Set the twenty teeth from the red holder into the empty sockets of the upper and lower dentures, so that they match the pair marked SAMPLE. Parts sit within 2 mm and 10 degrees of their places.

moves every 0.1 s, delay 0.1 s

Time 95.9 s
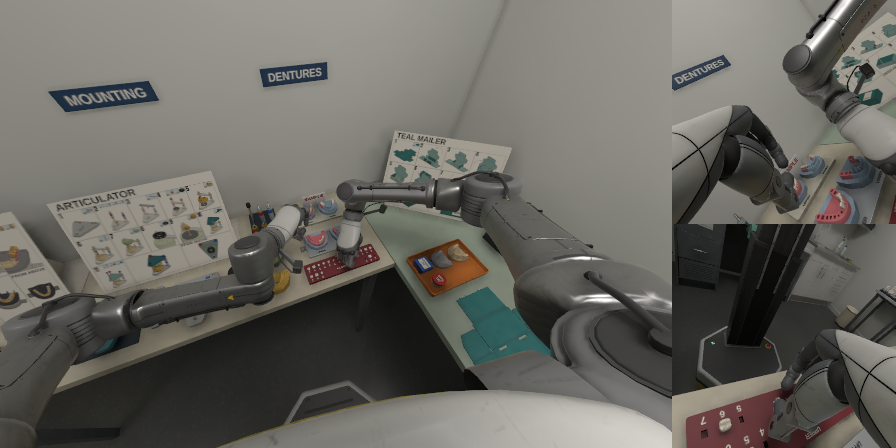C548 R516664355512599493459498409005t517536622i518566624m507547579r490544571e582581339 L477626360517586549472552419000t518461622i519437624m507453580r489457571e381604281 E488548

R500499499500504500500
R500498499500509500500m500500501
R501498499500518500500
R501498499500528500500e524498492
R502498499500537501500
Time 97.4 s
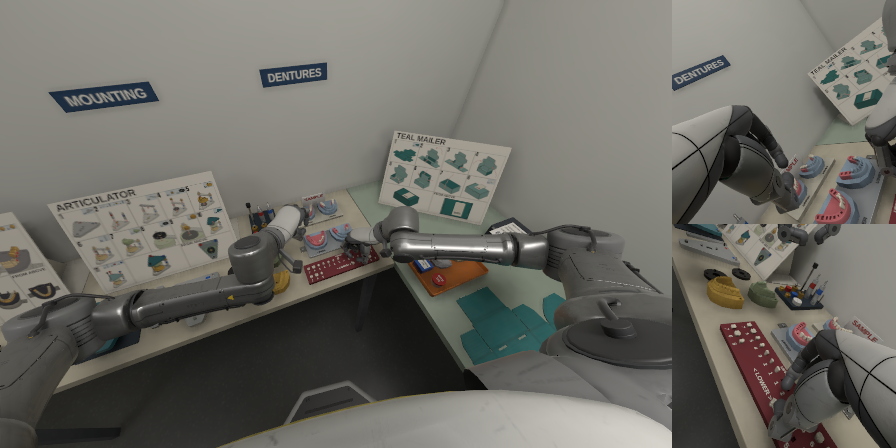C548 R516661355490599489426500567005t517536622i518567624m507547580r490543571e619598305 L477626360517586549472552419000t518461622i519437624m507453580r489457571e380604281 E488548

R500498499502536500500
R500498499502526500500
R499499499501517500500
R499500498501509499500
hold
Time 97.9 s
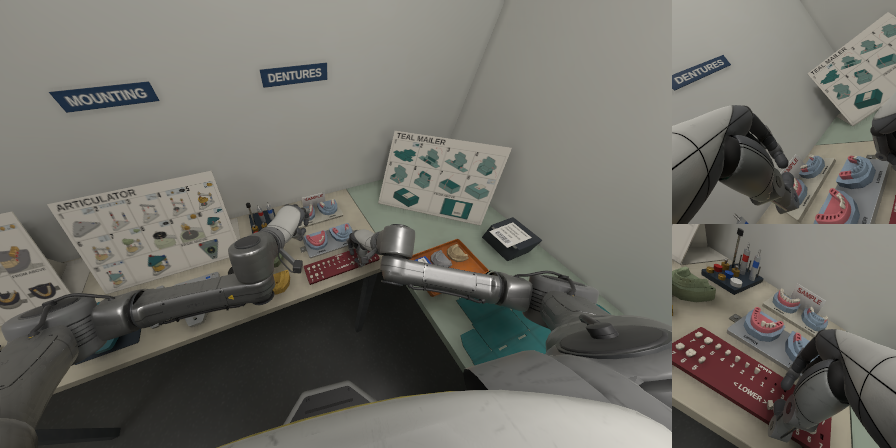C548 R516660355486599496461498592005t517536622i518567624m507547580r490543571e613614295 L477626360517586549472552419000t518461622i519437624m507453580r489457571e380604281 E488548

hold
R500499499500500500500
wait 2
R500499499500503500500
R500500499500508500500
R499502498500516500500
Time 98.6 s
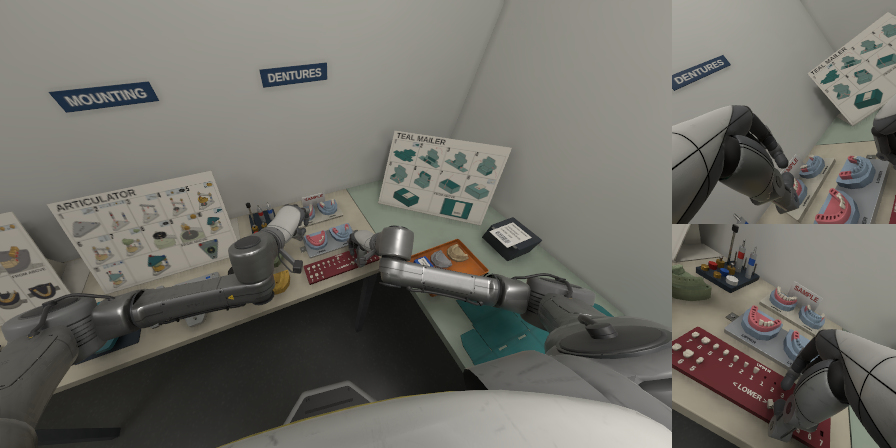C548 R516660355486599496464498593005t517536622i518567624m507547580r490543571e612616294 L477626360517586549472552419000t518461622i519437624m507453580r489457571e380604281 E488548

R499503498500524499500e476525490
R499504497500530499500
R498504498501532499500
R498505497501532499500e460528490
R498505498500532499500e458524493
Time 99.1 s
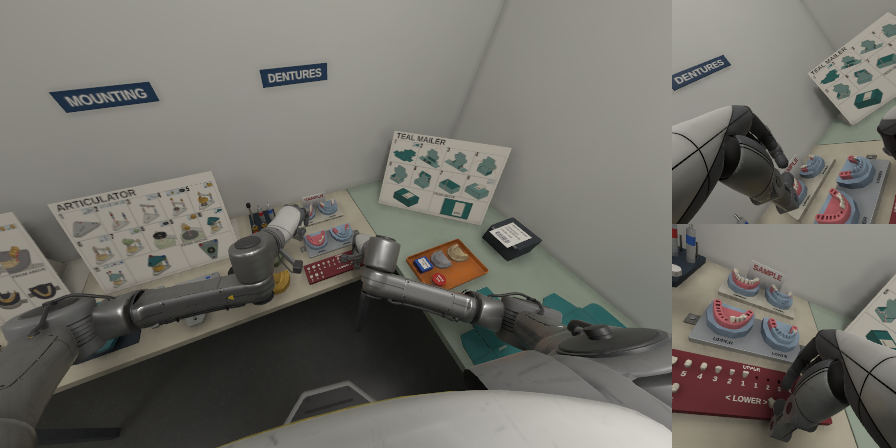C548 R516662355486599503511498599005t517536622i518567624m507547580r490543571e596631288 L477626360517586549472552419000t518461622i519437624m507453580r489457571e380604281 E488548

R498504498500532499500e457521494
R499504498500531499500e457518495
R499503497500524499500
R499502498500516499500
R499501499500508499500
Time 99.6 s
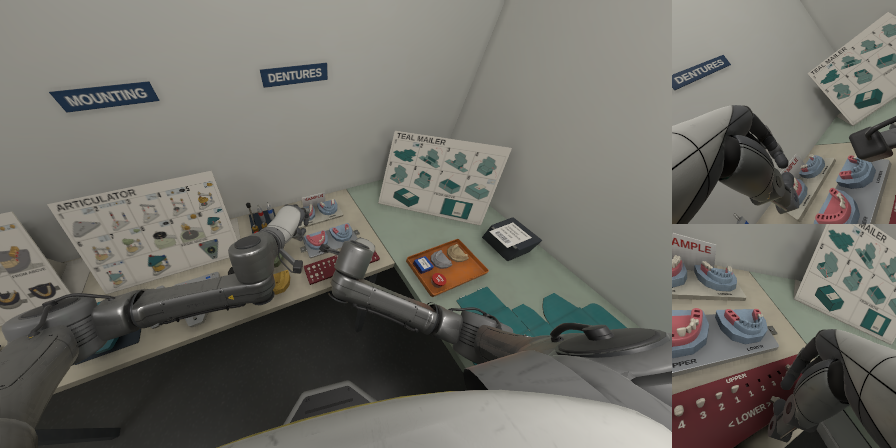C548 R516665355489599509558499582005t517536622i518567624m507547580r490543571e579639284 L477626360517586549473552419000t518461622i519437624m507453580r489457571e381604281 E488548

hold
R500499499
hold
hold
R501503499
R501507499
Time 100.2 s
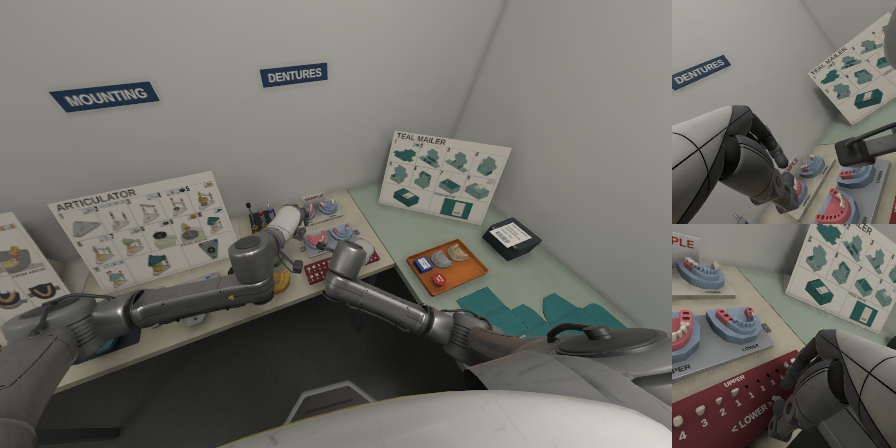C548 R516665355490599510561498579005t517536622i518567624m507547580r490543571e577639284 L477626360517585549473552419000t518461622i519437624m507453580r489457571e381604281 E488548

R501507499
R500505499
R500504499
hold
hold
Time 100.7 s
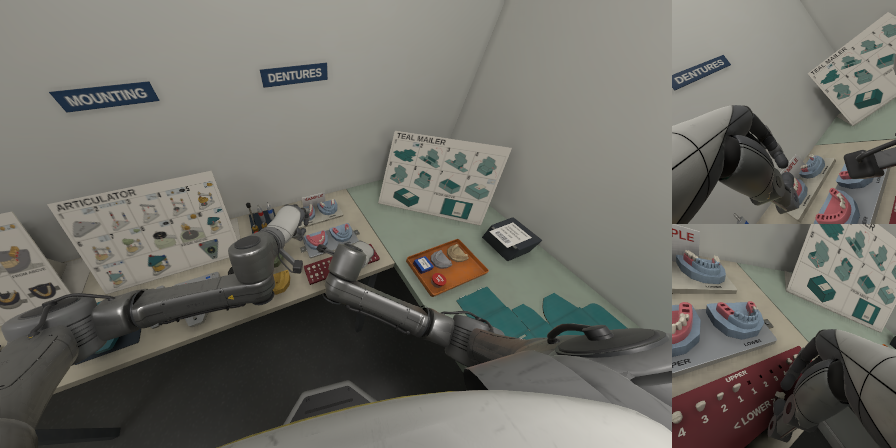C548 R516668355490599510561498579005t517536622i518566624m507547580r490543571e578639283 L477626360517585549473552419000t518461622i519437624m507453580r489457571e381604281 E488548

Rt500501500i500499500
Rt501505500i501496500
Ri501495500
Rt501505500i500495500
Rt501505500i500495500
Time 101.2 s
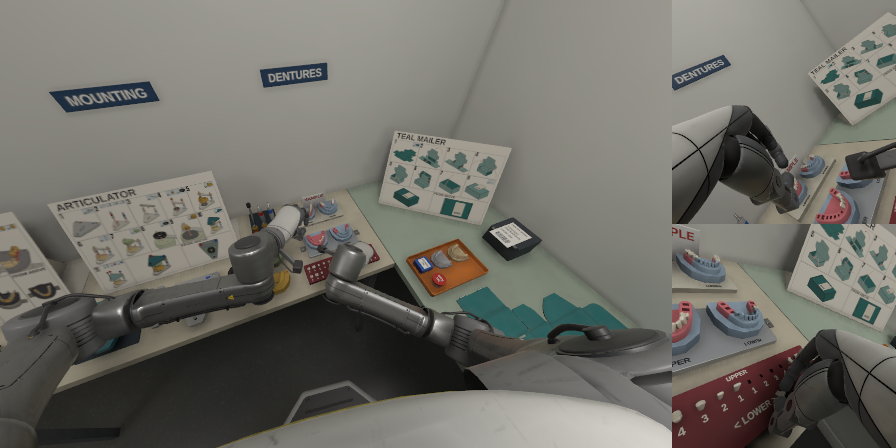C548 R516668355490599510561498579000t518540623i519562624m507547580r490543571e578639283 L477626360517585549473552419000t518461622i519437624m507453580r489457571e381604281 E488548

Rt500501499i500499499
Rt500502498i500498498m500500498r500500498
Rt500502499m500500497r500500497
Rt500503499i500496499m500500497r500500497
Rt500503500m500500497r500501498
